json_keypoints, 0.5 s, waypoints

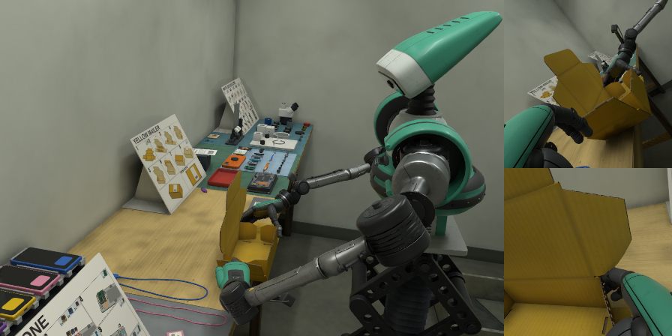R 438 -79 846, -1 81 -59, 100 2 0, 96, tips 11 -22 117, 22 121 114, 5 118 120, -13 116 116, -28 110 98. L 410 302 882, 17 -53 -83, -25 79 -55, 70, tips 15 -5 125, 23 -89 125, 7 -89 125, -10 -40 66, -21 -39 60. Base. Camera 205 1251 1540, 18 -92 -33, -97 -21 6
{"right": {"points": [440.1, -175.2, 917.3, 380.4, -79.6, 846.3, 496.3, -77.4, 846.4], "thumb": [11.0, -22.1, 117.0], "index": [21.6, 120.5, 114.3], "middle": [5.4, 117.7, 120.5], "ring": [-12.5, 115.8, 115.8], "little": [-27.7, 109.7, 98.4]}, "left": {"points": [390.3, 365.5, 982.2, 399.2, 337.8, 857.5, 421.7, 266.7, 907.0], "thumb": [14.6, -4.7, 124.6], "index": [23.2, -89.2, 125.1], "middle": [6.5, -89.4, 125.1], "ring": [-9.7, -40.2, 65.8], "little": [-21.3, -39.1, 59.8]}, "base": [0.0, 0.0, 0.000]}

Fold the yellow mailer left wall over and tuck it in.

{"right": {"points": [440.0, -175.2, 917.2, 380.4, -79.6, 846.0, 496.4, -77.5, 846.2], "thumb": [9.3, -20.0, 117.1], "index": [22.8, 119.6, 115.3], "middle": [4.7, 110.0, 122.3], "ring": [-12.5, 116.7, 115.8]}, "left": {"points": [387.6, 312.1, 974.0, 397.8, 277.4, 853.1, 416.8, 216.0, 897.6], "thumb": [14.7, -6.0, 124.6], "index": [23.2, -84.8, 125.1], "middle": [6.5, -85.1, 125.1], "ring": [-9.7, -40.2, 66.8], "little": [-21.3, -39.1, 58.8]}, "base": [0.1, 0.0, 0.000]}
